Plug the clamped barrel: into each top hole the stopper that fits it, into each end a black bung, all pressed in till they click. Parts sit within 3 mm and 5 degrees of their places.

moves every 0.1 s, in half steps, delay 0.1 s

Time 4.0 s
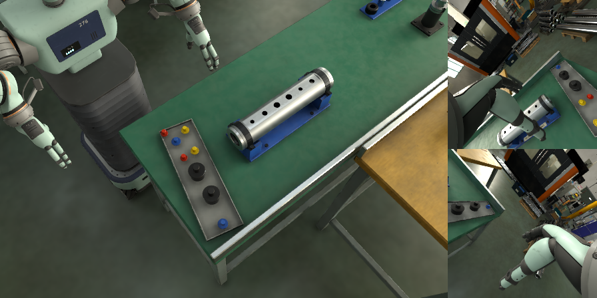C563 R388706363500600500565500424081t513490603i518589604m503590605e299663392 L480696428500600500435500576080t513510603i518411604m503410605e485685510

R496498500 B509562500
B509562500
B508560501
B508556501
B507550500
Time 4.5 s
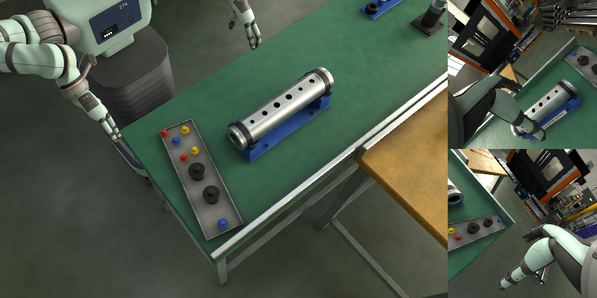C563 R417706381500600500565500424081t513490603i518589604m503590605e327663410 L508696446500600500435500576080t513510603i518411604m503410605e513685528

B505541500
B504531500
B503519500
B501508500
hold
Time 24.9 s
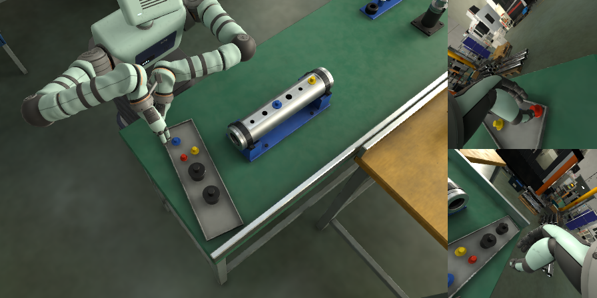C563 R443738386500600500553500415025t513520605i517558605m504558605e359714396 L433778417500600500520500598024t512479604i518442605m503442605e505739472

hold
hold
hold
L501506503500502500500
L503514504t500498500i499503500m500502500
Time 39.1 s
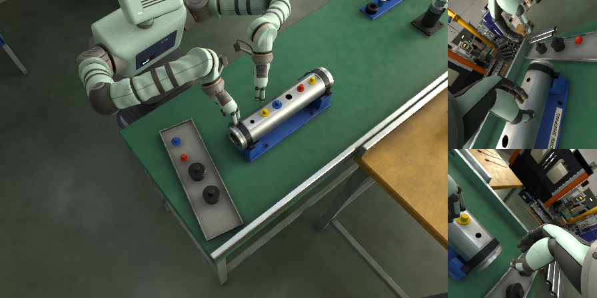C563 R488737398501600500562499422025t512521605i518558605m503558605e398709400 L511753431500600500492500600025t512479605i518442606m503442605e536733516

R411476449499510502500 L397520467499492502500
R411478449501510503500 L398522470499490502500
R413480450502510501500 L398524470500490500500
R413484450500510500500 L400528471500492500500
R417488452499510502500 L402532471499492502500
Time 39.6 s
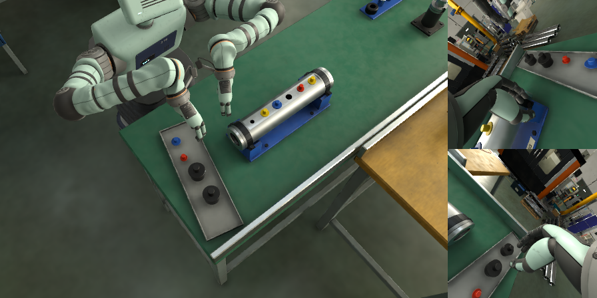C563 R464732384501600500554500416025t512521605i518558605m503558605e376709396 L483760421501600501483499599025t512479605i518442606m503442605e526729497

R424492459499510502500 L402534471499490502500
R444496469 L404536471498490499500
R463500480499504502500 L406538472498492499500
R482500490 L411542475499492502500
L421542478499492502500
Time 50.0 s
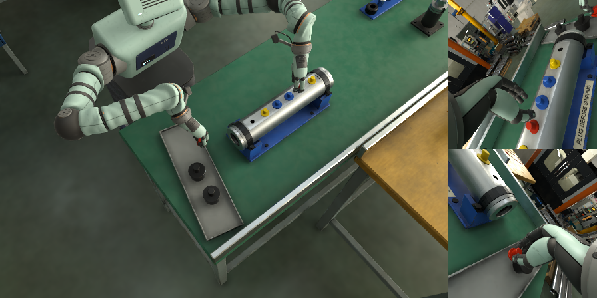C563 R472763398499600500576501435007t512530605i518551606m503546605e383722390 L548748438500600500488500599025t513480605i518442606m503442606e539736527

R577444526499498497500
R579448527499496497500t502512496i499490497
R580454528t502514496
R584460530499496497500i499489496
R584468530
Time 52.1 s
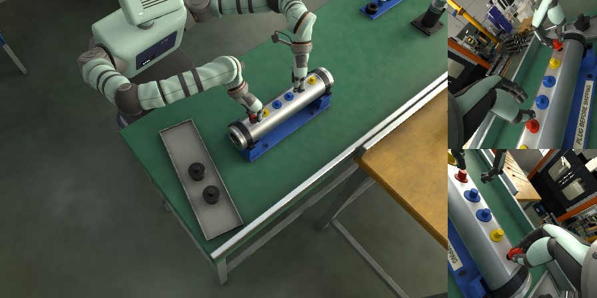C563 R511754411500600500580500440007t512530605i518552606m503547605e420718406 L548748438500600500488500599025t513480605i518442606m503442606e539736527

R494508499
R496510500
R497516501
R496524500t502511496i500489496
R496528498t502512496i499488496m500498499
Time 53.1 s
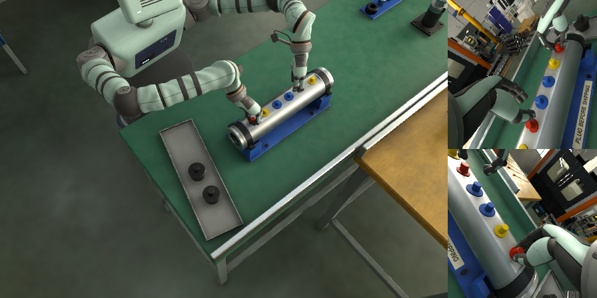C563 R511758411501600499580499440005t512532604i518552606m504546605e420721405 L547748439500600500488500599025t513480605i518442606m503442606e539737527

R498500499
R497490501
R497490501
hold
R495492502
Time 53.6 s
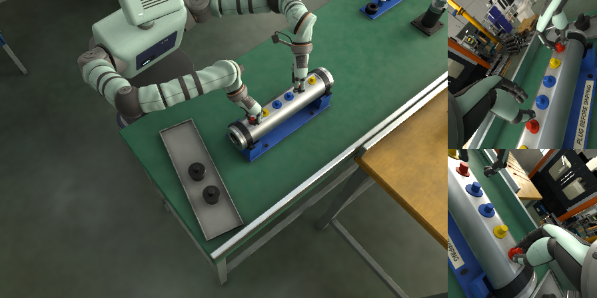C563 R511757411499600500580500440006t512531605i518552606m504546605e420719405 L548748438500600500488500599025t513480605i518442606m503442606e539737527

hold
Rt501510497i499492498
R497498501t500503499i500497499m500499499
R497500501t500499500i500500499m500501500
R496496500t500499500i500501500m500501500
R497492501
R497480501
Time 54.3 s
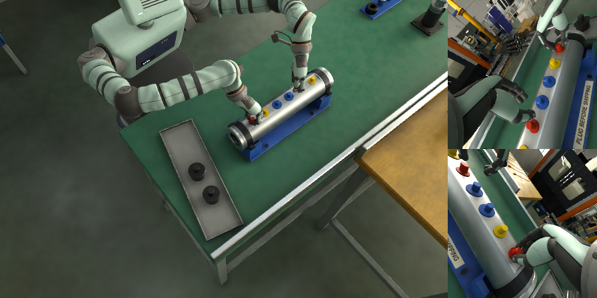C563 R511757411500600500580500440009t512529605i518554606m504548605e420719405 L548748438500600500488500599025t513480605i518442606m503442606e539736527

R493470496t500496500i500503500m500504500 L496496500t500501500m500499500
R477470471500506500500t500489499i500508499m500511499 L485496494t500503500i500497500m500497500
R455478444500514500500t500488499i500509499m500513499 L473496483500498500500
R442492423500518500500t500492499i500504499m500509500 L452498467500494500500
R437502411500520500500 L435498453500492500500
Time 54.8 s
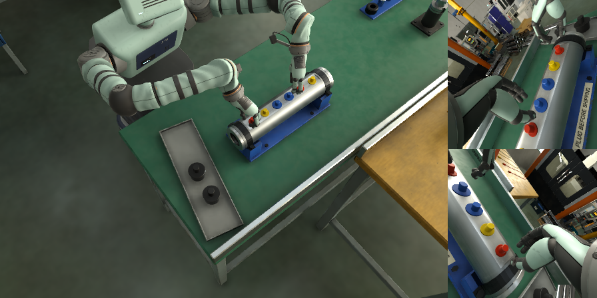C563 R505751403500600500575500434028t512519604i518561605m504559605e412716402 L544748436500600500487500599030t513482605i518439606m503439606e538736524

R437506411500520500500 L423498444500492500500
R436506413500520500500 L417498443500492500500
R437508415500520500500 L413500441498492499500
R437508415500520500500e458518477 L413502441498492499500
R436510413499520502500e461522479 L413504441500492500500
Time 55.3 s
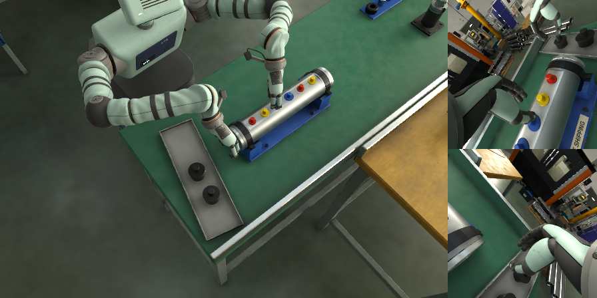C563 R488754378500600501561500421031t512518604i518561605m504561605e397719394 L523749420500600500479500598031t513482605i518439606m503439606e533732508

R438512414499520502500 L414506440500492500500
R438510414498520499500 L416508441500492500500
R438510414498520499500 L415512442498492499500
R439512416500520500500 L415514442498490499500
R439512416499520502500 L417516443498490499500
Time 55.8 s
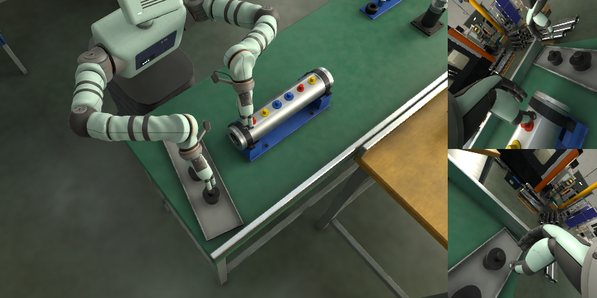C563 R471758353500600501545500411031t512517604i518561605m504561605e386723390 L499752402500600500471500596031t513482605i518439606m503439606e520729488

R441510420497520501500 L419522444497492501500
R446510427498518499500 L420526445499492502500
R460508444500514500500 L422530446500492500500
R474504463499510502500 L424534447498492499500
R488498484 L430538453497492501500
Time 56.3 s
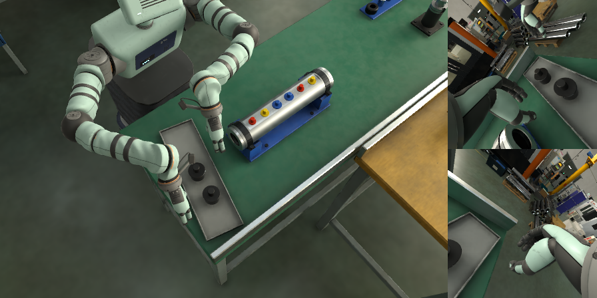C563 R457762333500600501530501405031t512517604i518561605m504561605e383726389 L477760386500600501463499593031t513482605i518439606m503439606e500731472

L438538459497492501500
R500496504 L454532471
L471522482498498499500
L486512492
hold
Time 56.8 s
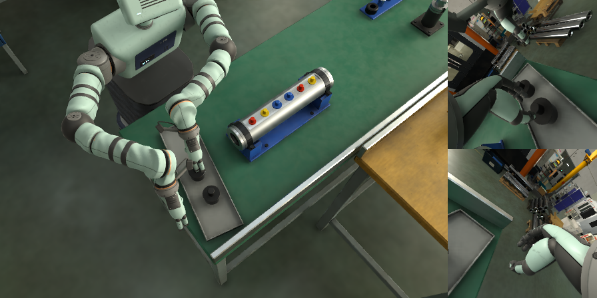C563 R456762331500600500529500404031t512517604i518561605m504561605e383726389 L464769376501600501458500591031t513482605i518439606m503439606e486735465

hold
hold
hold
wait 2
R502496505 L502496505
R502494508 L502496508
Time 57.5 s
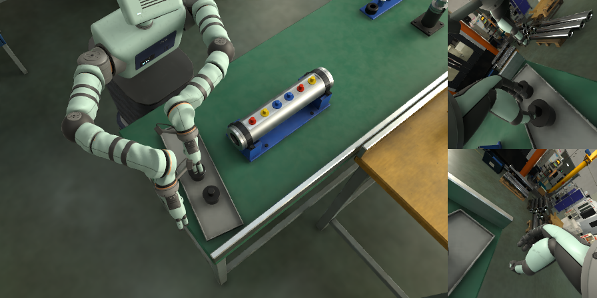C563 R456762331500600500529500404031t512517604i518561605m504561605e383726389 L464769376501600500458500591031t513482605i518439606m503439606e486735465

hold
hold
hold
L500508504499498502500
L502520505t500495500i500506500m500503500
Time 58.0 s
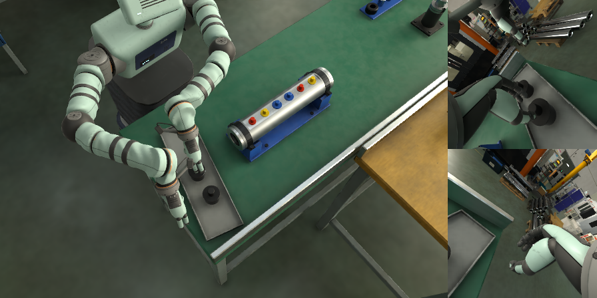C563 R457761332500600500529500404031t512517604i518561605m504561605e383725389 L464770376500600500458500591031t513482605i518439606m503439606e487735465

L502530505t500493500i500508500m500506500
L502534505t500493499i500508499
L500526504t500494499i500509499m500506499
L500514504t500500499i500506500m500506500
L500508504t500501500i500501500m500505500
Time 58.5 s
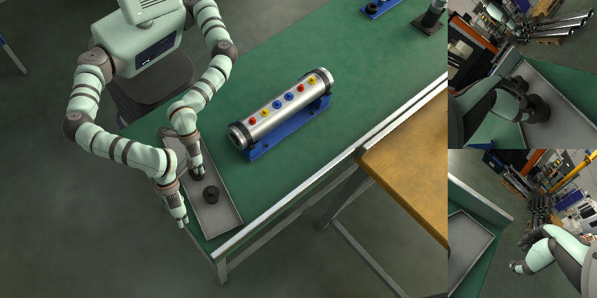C563 R457761332500600500529500404031t512517604i518561605m504561605e383725389 L464777377500600499458500591017t512476604i518447606m503446605e489739465

Lt501498500i500504499m500500499
Lt501490498i500509497m500501499
L500502504t502483495i499513495m500503498
L500490504t502481494i499514495m500505498
L502474505501500503500
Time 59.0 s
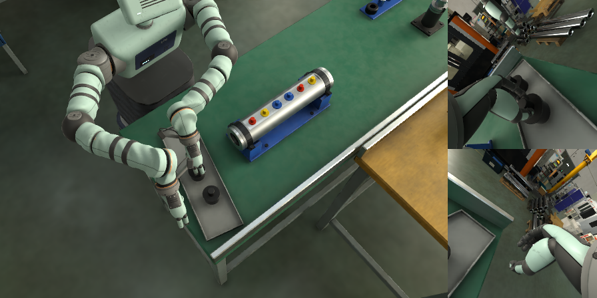C563 R457762332500600500529500404031t512517604i518561605m504561605e383726389 L464778377500600500458500591014t512475604i518449606m503448605e489739465

L507448513499496511500
L514428521497490519500
L528422536495486527500e548470524
L539426549494486531500e568472537
L551436557496486532500
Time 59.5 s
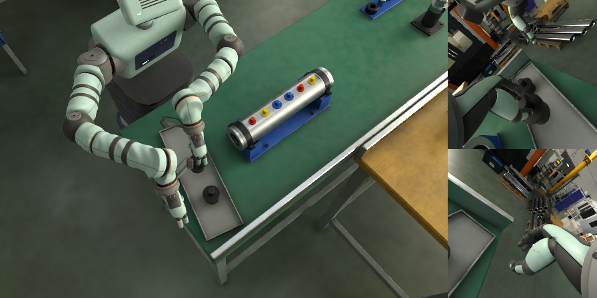C563 R457761332500600500529500404031t512517604i518561605m504561605e383726389 L468763382484599496451495587014t512475604i518449606m503448605e500732471

L555446562496484532500
L557454567496484532500
L557458570496486532500
L559464571496486532500
L561470572496484532500
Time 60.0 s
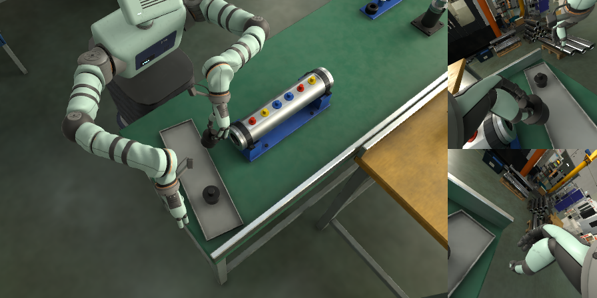C563 R457761332500600500529500404031t512517604i518561605m504561605e383725389 L482750399456589487442484580014t512475604i518449606m503448605e522731490

L561474572496484532500
L563478573496486532500
L562482575496486532500
L562486575496486532500
L562492575496486532500
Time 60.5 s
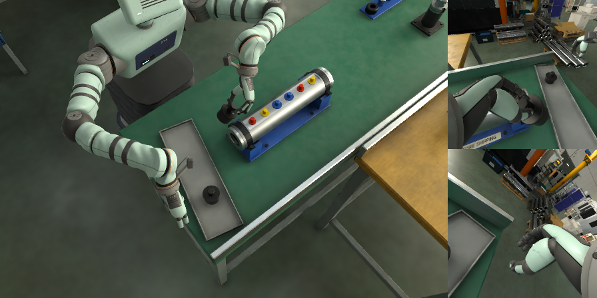C563 R457761332500600500529500404031t512517604i518561605m504561605e383726389 L498744418435572475438469572014t512475604i518449606m503448604e536735514

L562498575496486532500
L560506574494486531500
L554510568495486529500t504481494
L540512552497490521500
L527512533499494515500
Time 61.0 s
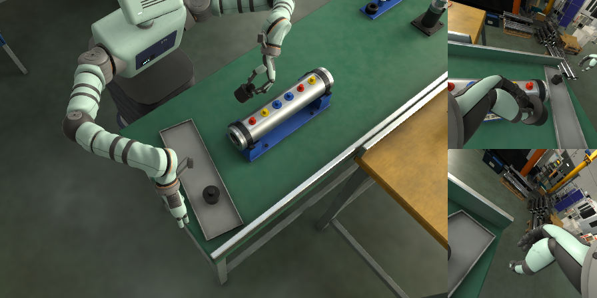C563 R457761332499600500529500404031t512517604i518561605m504561605e383726389 L513745436422550462439455566014t512475604i518449606m503448604e540741540

L514506517
hold
hold
hold
hold
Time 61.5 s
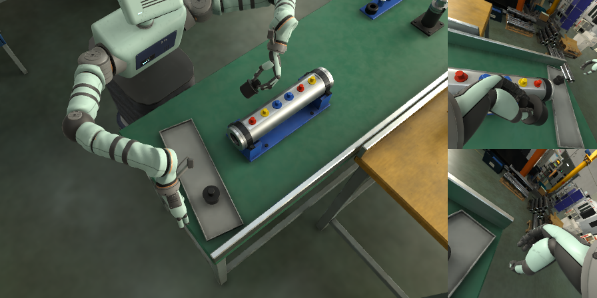C563 R457761332499600500529500404031t512517604i518561605m504561605e383726389 L516746439420546461440453565014t512475604i518449606m503448604e540742542

hold
hold
L496496500499498502500
hold
L497496501500500500500
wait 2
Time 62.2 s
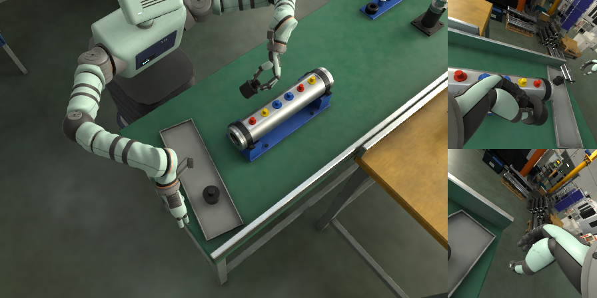C563 R457761332499600500529500404031t512517604i518561605m504561605e383726389 L516746439420546460440452565014t512475604i518449606m503448604e540742542

B500503500
B500512501
B499526501
B498538502
B498548502
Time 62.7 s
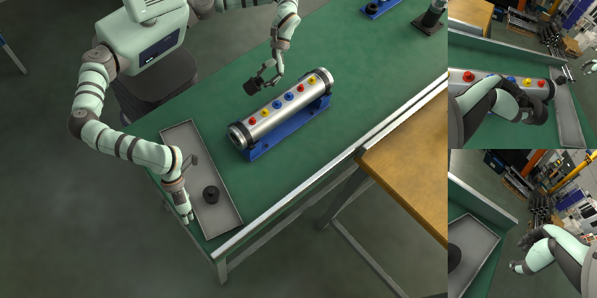C563 R464762338500600500530500404031t512517604i518561605m504561605e391725396 L523746446421546460440452564014t512475604i518449606m503448604e548742550

Lt504482493i499515494m501504499 B498556503
B498560503
B498560503
B498557503
B498552503
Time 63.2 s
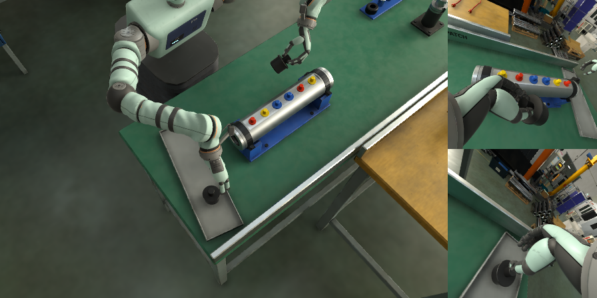C563 R491761362499600500531500405031t512517604i518561605m504561605e416726418 L548746470421545459439452564014t512475604i519449606m504448605e571742573

B498544502
B499532502
B499519501
hold
hold
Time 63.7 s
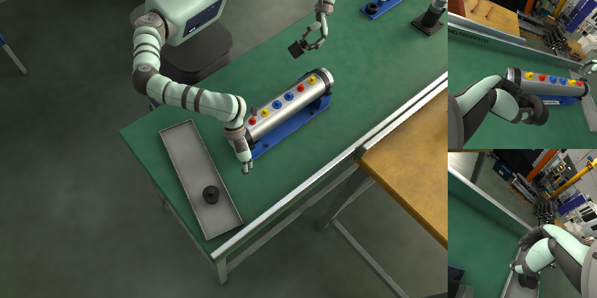C563 R503761373499600500531500405031t512517604i518561605m504561605e427726428 L560746481421545458439452563014t512475604i519449606m504448605e582742584

hold
hold
hold
hold
hold
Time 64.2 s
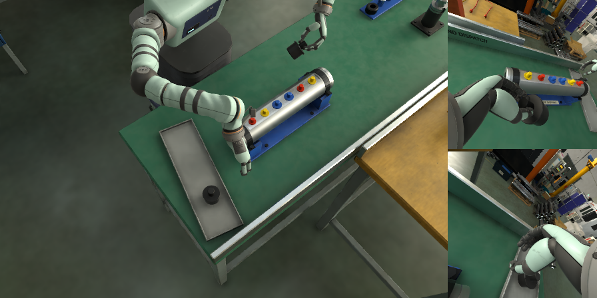C563 R502761373499600500531500405031t512517604i518561605m504561605e427726428 L559746481421545458439452563014t512475604i519449606m504448605e581742584

hold
R489500496 L506502501498498504500
R480502491 L519510503498496508500
R467506482 L537520511497492514500
R452510471500502500500 L551528519495490522500t505482494i497515494
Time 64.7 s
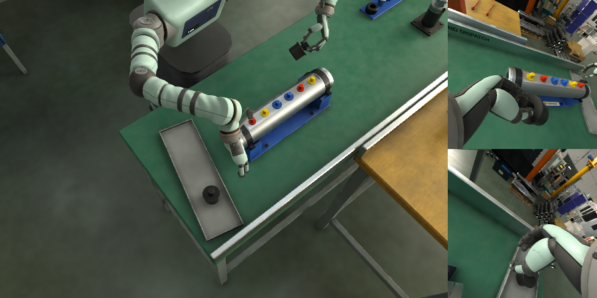C563 R498763370500600500531500405031t512517604i518561605m504561605e424726427 L564749481420540455440450562014t512475604i519449606m504448605e581744587

R439514462 L562534529493488526500
R433516456 L568536535494486528500
R433516459 L569538528494486528500
R441516466498502499500 L568542514494486528500
R457514474 L562546491494486528500
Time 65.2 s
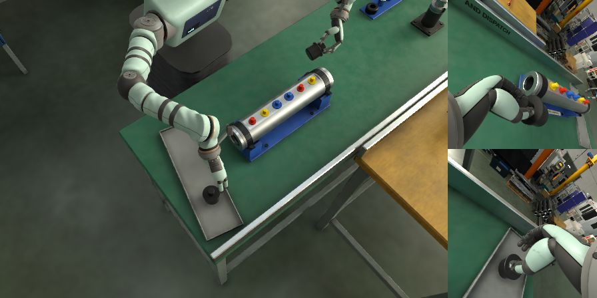C563 R482768359500600500530500405031t512517604i518561605m504561605e415730426 L582760487419515443447438559014t515475604i516449606m503449604e580753596

R473510483 L556546469494486528500
R486504492 L543544455495486527500t501481493i500514494
L530538448494486524500e500560441
L518524458495488518500e496550448
L511514472498492512500e496530461
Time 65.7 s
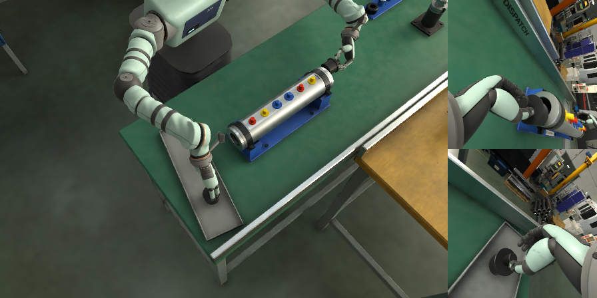C563 R478770356500600500529500404031t512517604i518561605m504561605e413731426 L595771476425493434456430556014t514475604i516448605m503448605e580767584

L503502486499496506500e497514476
L497498496e500506487
Le500502491
L497496501
hold
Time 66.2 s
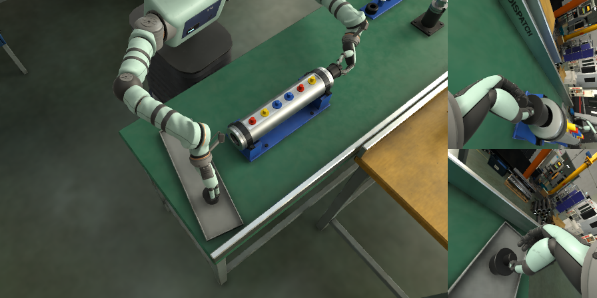C563 R478769356500600500529500404031t512517604i518561605m504561605e413731426 L595772474427491432457429556014t514475604i516448605m503448605e580768582

hold
L488496493497500501500t501482494
L480494487
L482494488499500502500
L484496491
L485496494
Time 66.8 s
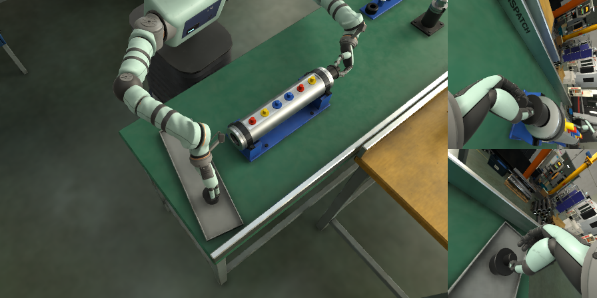C563 R478770356500600500529500404031t512517604i518561605m504561605e413731426 L592771471427490433458429557014t513475604i516449605m503448605e580769581

L484496491
L479496489
L475496484t501481493i501514495m500503499
L471496482
L469496481
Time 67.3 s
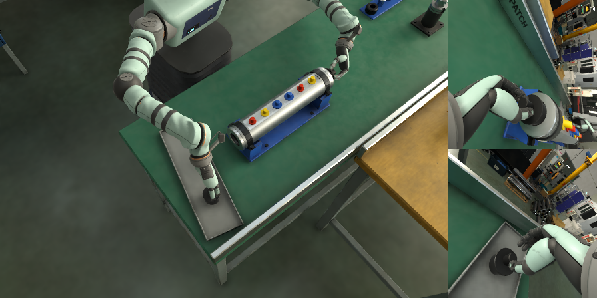C563 R478770356500600500529500404031t512517604i518561605m504561605e413731426 L587771467427490433458429557014t512475604i518449605m503448605e580769579

L471496482
L471496482
R496500500 L469496481
R492502498501500498500 L471496482t503483495m500505499
L479496489
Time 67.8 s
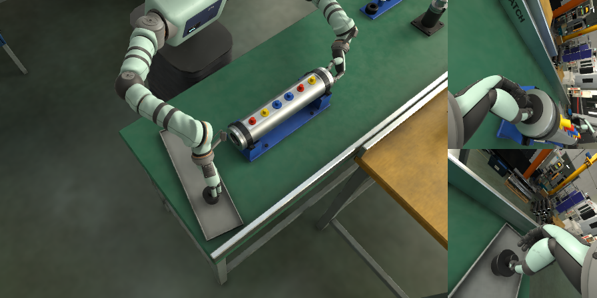C563 R480769357499600499530500404031t512517604i518561605m504561605e413731426 L584771465428489432458429557013t511475604i519450605m503448604e580769578

L487496495
L494496499
L500496504
L498496504
R497496501
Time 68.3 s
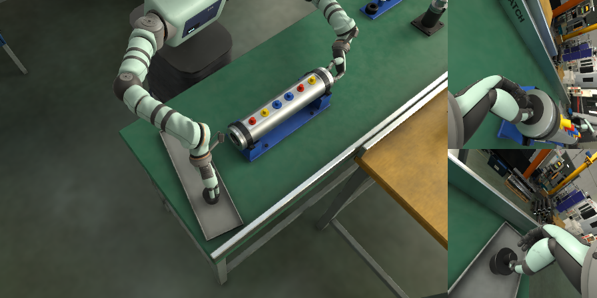C563 R478770356500600500529500404031t512517604i518561605m504561605e413731426 L585771466427489433458429557014t511476604i519450605m503448604e580769579

hold
hold
L502496505
L507496508
L502496505
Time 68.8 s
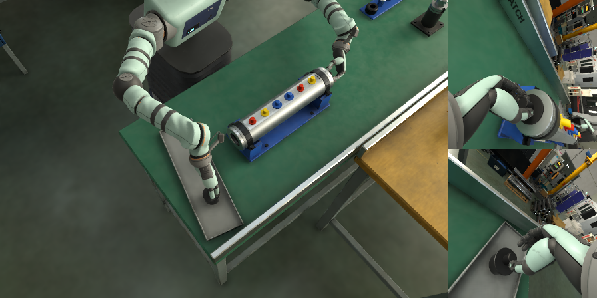C563 R478770356500600500529500404031t512517604i518561605m504561605e413731426 L585771466427489433458429557014t511475604i519450605m503448605e580769579

L497498501
L490498497m501506497
L482496490
L475496487
L469496481
